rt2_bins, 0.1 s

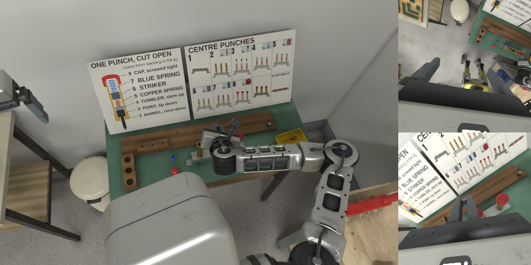R 509 -203 201, 78 -22 -59, -41 -89 -21, 12. L 472 254 540, 0 0 -100, 0 -100 0, 110. Base. Camera 102 -10 1024, 44 -14 -89, -31 -95 0

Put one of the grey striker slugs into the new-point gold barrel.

0 126 135 126 120 123 139 236 128 128 128 128 128 128 0 128 128 128
